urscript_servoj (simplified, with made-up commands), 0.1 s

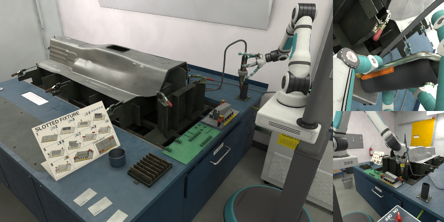R joints 64 24 118 81 65 -47, 479 -348 369, 87 26 -41, 28 -96 -1, 40, tips 0 -27 145, 89 -29 145, 17 22 146, -18 23 145, -89 -29 145. Torso joints 744. Base. Camera -166 1357 996, 54 -68 -50, -78 -62 0
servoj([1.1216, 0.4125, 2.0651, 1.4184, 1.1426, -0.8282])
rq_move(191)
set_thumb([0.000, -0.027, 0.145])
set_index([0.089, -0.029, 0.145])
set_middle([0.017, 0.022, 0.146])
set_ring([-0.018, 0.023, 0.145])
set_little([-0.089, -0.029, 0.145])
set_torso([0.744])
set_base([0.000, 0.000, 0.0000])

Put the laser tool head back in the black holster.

servoj([1.1559, 0.4727, 1.9460, 1.3742, 1.1798, -0.7713])
rq_move(215)
set_thumb([-0.001, 0.003, 0.126])
set_middle([0.010, -0.003, 0.133])
set_ring([-0.008, 0.000, 0.133])
set_base([0.000, 0.000, 0.0003])
